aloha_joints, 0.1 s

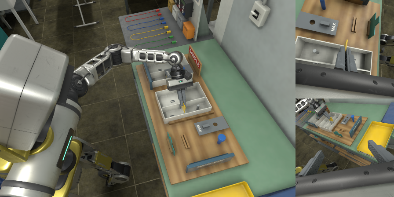R joints 26 63 13 132 -68 80 -3, 344 -196 1138, 38 76 -53, 86 -50 -9, 110. L joints 37 68 -34 88 -72 75 -63, 468 335 917, 22 -61 -76, -94 -34 0, 2. Torso joints 391. Base. Camera 410 -185 1677, -12 57 -81, 99 10 -7
[0.651, 1.193, -0.592, 1.541, -1.251, 1.306, -1.107, 0.02, 0.459, 1.108, 0.234, 2.312, -1.193, 1.388, -0.054, 1.00, 0.391, 0.000, 0.000, 0.000]

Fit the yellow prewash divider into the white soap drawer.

[0.645, 1.190, -0.594, 1.536, -1.252, 1.301, -1.114, 0.00, 0.459, 1.108, 0.234, 2.312, -1.193, 1.388, -0.054, 1.00, 0.391, 0.000, 0.000, 0.000]
